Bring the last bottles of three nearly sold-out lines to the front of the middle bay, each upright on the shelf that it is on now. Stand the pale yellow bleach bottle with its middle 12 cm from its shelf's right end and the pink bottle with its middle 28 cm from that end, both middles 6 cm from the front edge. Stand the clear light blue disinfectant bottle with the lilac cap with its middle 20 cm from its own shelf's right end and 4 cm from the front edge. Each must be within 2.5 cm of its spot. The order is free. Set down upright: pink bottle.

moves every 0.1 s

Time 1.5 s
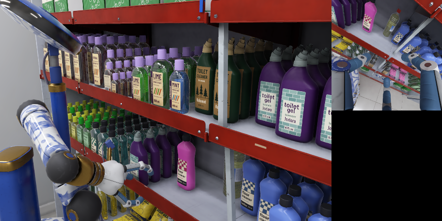C516 R478613457565548559567500426077t500452647i539523647m461523647e394570487

Rt500508499i486492497m514492497
Rt500502500i499499500m501499500
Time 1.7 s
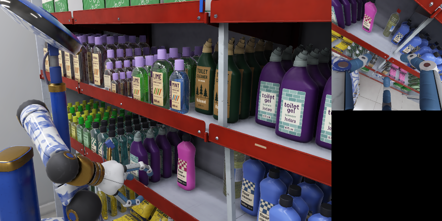C516 R478613457565548559567500426066t500455646i534520646m466520646e394570487

Rt500508499i491495498m509495498
Rt500500501i506503501m494503501
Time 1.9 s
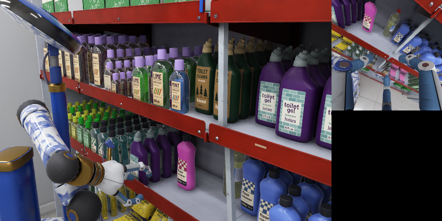C516 R478613457565548559567500426062t500458646i533519646m467519646e394570487

hold
Rt500497500
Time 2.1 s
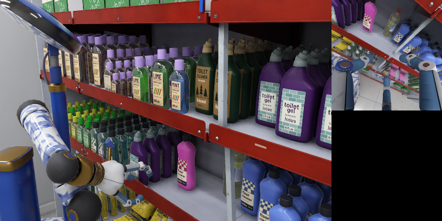C516 R478613457565548559567500426069t500457647i537521646m463521646e394570487

hold
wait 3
R501499500
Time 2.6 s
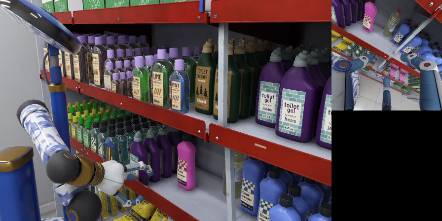C516 R478613457565548559567500426072t500456646i538522647m462522647e394570487

R505496499498499501500
R511490499495497502500e498499491
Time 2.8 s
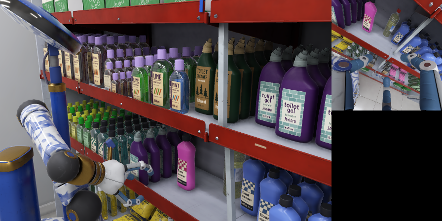C516 R478613457564550558567500426072t500456646i538522647m462522647e395570487

R520482501492495501500e495500484
R527472505490494500500e495500480
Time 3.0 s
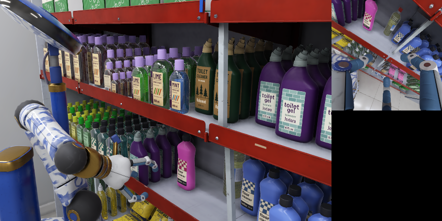C516 R482609457561554558570496429072t500456646i538522647m462522647e394570483

R534462512488494498500e497499476
R539450522488493495500e499499473
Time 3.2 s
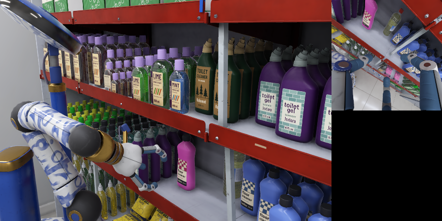C516 R489601459559559556574490433072t500456646i538522647m462522647e393569478

R540440535489491491500e501499470
R536431549491491487500e503500469
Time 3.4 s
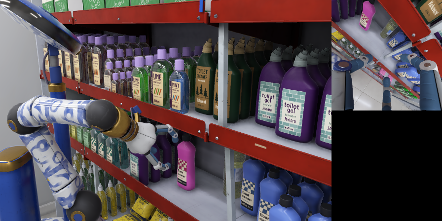C516 R498589466558561554577480440072t500456646i538522647m462522647e394569472

R525425560496490485500e505500470
R512422566500489483500e507500471
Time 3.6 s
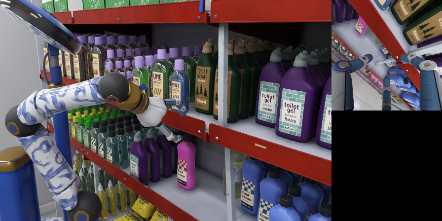C516 R504572479560557556579469447072t500456646i538522647m462522647e396569466

R499423567504489483500e507500474
R487429562507489484500e507501477
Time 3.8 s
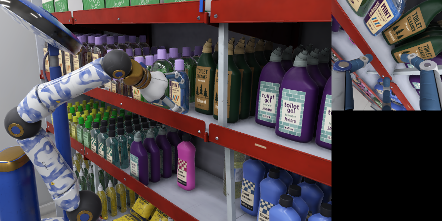C516 R504555494562549561579461453072t500456646i538522647m462522647e398568460

R480440552508490486500e507501481
R479454538507491490500e506501485
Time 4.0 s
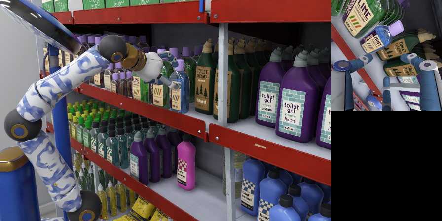C516 R500542505561540568578455456072t500456646i538522647m462522647e400568457

R484470524506494494500e504501490
R492486511504497497500e501501494
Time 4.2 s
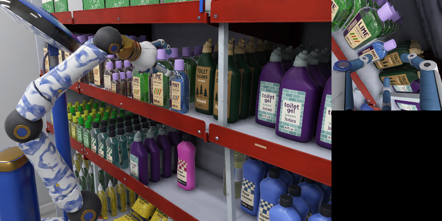C516 R496535511560535572578453458072t500456646i538522647m462522647e401568455

R497495503
R500499500
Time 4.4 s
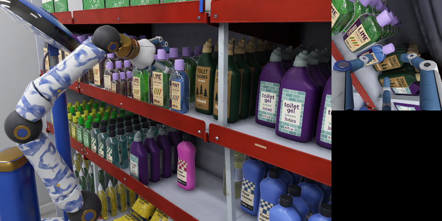C516 R495533512559533573578453458072t500456646i538522647m462522647e401568454

hold
hold
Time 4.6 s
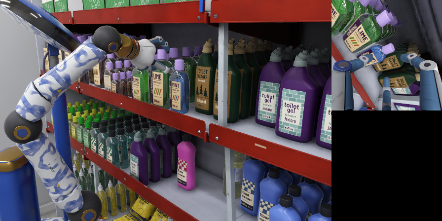C516 R495533512559533574578453458072t500456646i538522647m462522647e401568454

R505501508500499499500
R511502517
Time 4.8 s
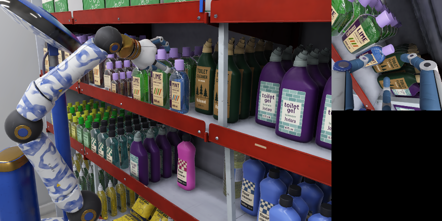C516 R496533514559532574578453459072t500456646i538522647m462522647e402568454

R517503525500499500500
R519503528500499500500
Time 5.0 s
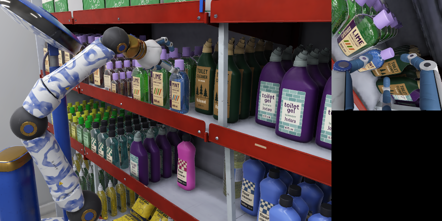C516 R500534520558533575578453460072t500456646i538522647m462522647e405567456

R516503525
R513503520500499499500
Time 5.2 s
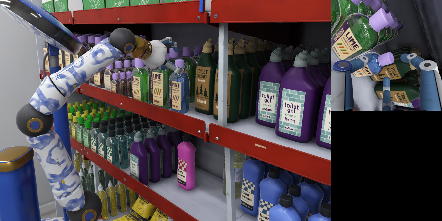C516 R504535525558533575578452460072t500456646i538522647m462522647e408565458

R512502516
R512501515
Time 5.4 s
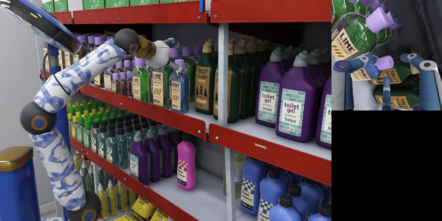C516 R506535529557533575578452461072t500456646i538522647m462522647e410564459

R510501514
R508500511
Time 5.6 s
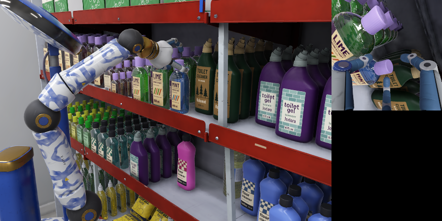C516 R508535532557532575578452461072t500456646i538522647m462522647e412564461

R505500505
R502500501
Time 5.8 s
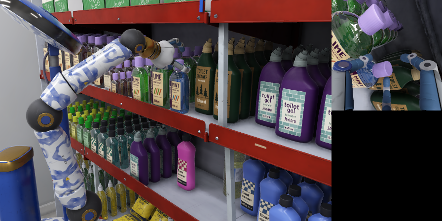C516 R509535533558532575578452461072t500456646i538522647m462522647e413563462

R500500500
hold
Rt500503500i497499500m503499500
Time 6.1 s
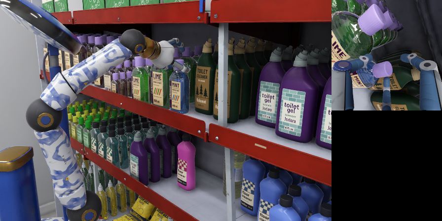C516 R509535533558532575578452461072t500456646i538522647m462522647e413563462

Rt500508500i493496500m507496500
Rt500512500i490494500m510494500
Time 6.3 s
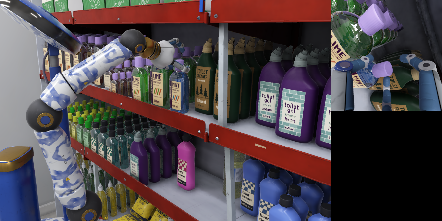C516 R509535533558532575578452461064t500460646i535520647m465520647e413563462

Rt500512500i490494500m510494500
Rt500511500i489494500m511494500
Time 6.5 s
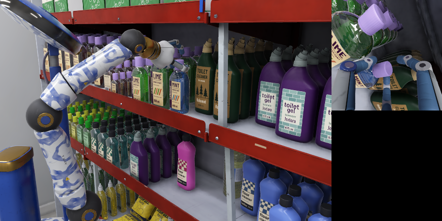C516 R509535533558532575578452461049t500468646i528516647m472516647e413563462

Rt500511500i489494500m511494500
Rt500511500i489494500m511494500
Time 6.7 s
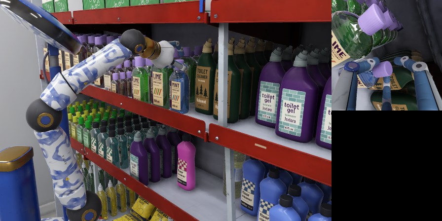C516 R509535533558532575578452461038t500473647i522513647m476514647e413563462

Rt500506501i489494500m500500499
Rt500503498i497498498m506496497
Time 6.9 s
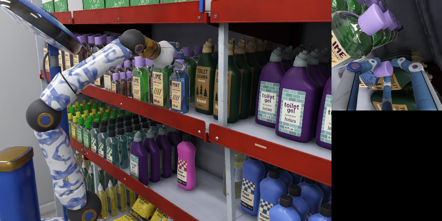C516 R509536533558532575578452461033t500475648i516510647m476516648e413563462

Rt500508496i492495495m514490493
Rt500514493i487492491m522485489
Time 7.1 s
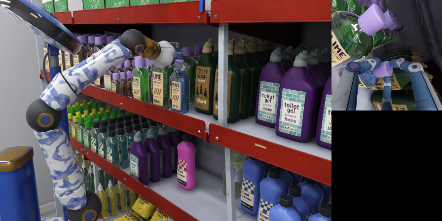C516 R509536533558532575578452461030t500475647i514508644m477514647e413563462

Rt500517492i486492491m522486488
R499498499i489494493m521486489
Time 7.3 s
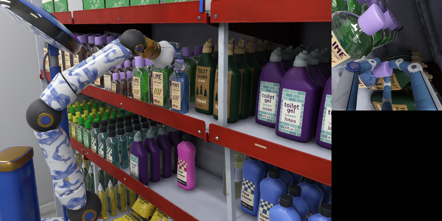C516 R509536533557532575578452461027t500475646i512507643m478514647e413563462

R499494497
R499489495i491495495m521485489
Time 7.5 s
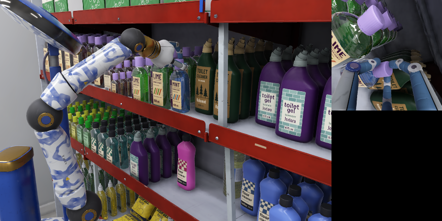C516 R509534532558532575578452461027t500475646i512507643m478514647e413563462

R499491496
R499495499
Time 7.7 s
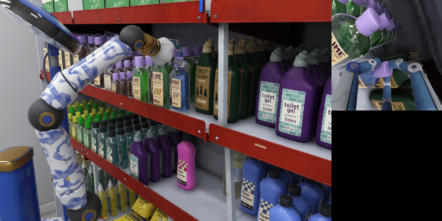C516 R509533531558532575578452461027t500475646i512507643m478514647e414563462

hold
R499499500
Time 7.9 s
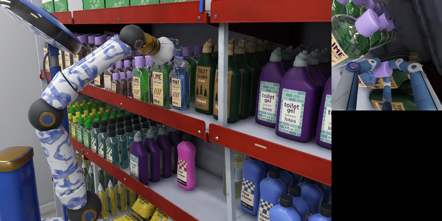C516 R509532532558532575578452461027t500475646i512507643m478514647e414563462

hold
Rm520484489
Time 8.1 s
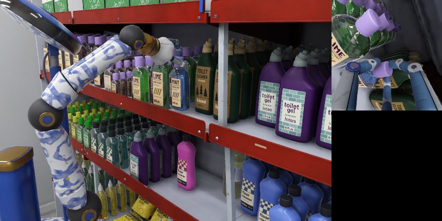C516 R509533532558532575578452461027t500475646i512507643m478514647e414563462

hold
R499499497
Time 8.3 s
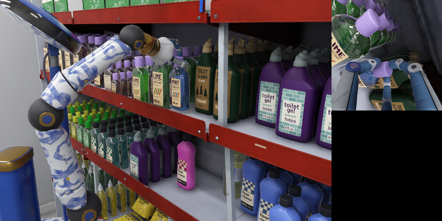C516 R509533532558532575578452461027t500475646i512507643m478514647e414563462

R495499488
R492499479
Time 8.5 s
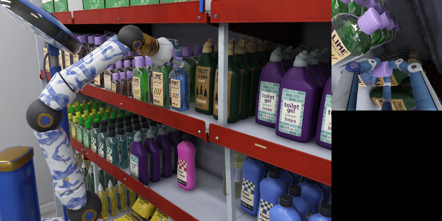C516 R507533528557532575578452461027t500475646i512507643m478514647e413563461

R491500476
R492503479
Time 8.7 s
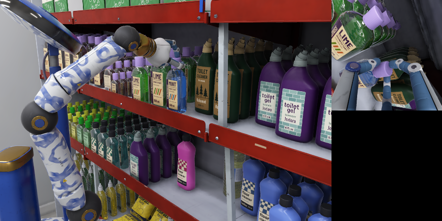C516 R506533523557532575578452461027t500475646i512507643m478514647e411564459

R496506487i491496496m520483489
R498508494t500512495i494497497m514488493
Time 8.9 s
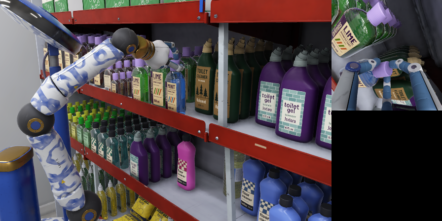C516 R505535521557532575578452461027t500475646i512507643m477514647e409565458

R500505498t500503499i498499499m504496498
Rt500499500i501500500m500501500
